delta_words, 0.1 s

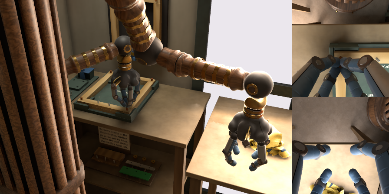R 323 758 840, 0 100 0, -38 0 93, 65, tips 0 -42 179, 42 0 179, 0 42 179, -42 0 179. L -95 815 1281, 0 100 0, -93 0 -37, 3, tips 0 11 178, 11 0 179, 0 -11 178, -12 0 178. Base. Camera 895, -1 52 85, 100 1 0

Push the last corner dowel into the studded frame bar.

R away 1 open 1t500500500i499500500m500500500r500500500 L left 1 down 4 tipaway 0 close 3t500483489i473500481m501526482r525501482
